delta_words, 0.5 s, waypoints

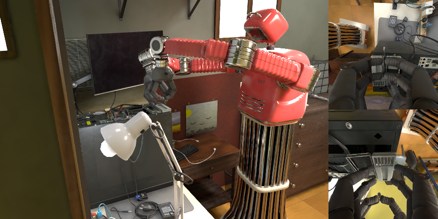R -35 337 1149, 21 85 -49, 91 1 42, 45, tips 18 -28 147, 18 33 147, -18 25 147, -18 -25 147. L -16 308 1081, -1 100 0, -90 -1 -43, 3, tips 19 10 131, 18 -9 131, -18 -9 131, -18 10 131. Camera 758, -1 31 95, 100 3 0

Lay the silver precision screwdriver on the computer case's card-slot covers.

R right 1 down 3 tipright 1 close 25t501525491i500461487m500469489r500531488 L right 0 close 2t500497498i500506496m500506497r500494497
